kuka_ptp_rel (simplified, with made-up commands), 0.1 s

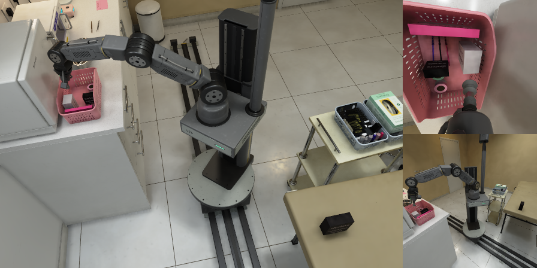R joints 49 45 -23 62 19 61 46, 372 -573 1064, 14 -23 -96, 87 -43 23, 40. Torso joints 504. Base. Camera 831 522 1999, -48 -37 -80, -56 83 -5

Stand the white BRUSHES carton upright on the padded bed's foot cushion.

PTP_REL {A1 0.56, A2 0.83, A3 0.30, A4 -1.21, A5 0.27, A6 0.85, A7 -0.13}
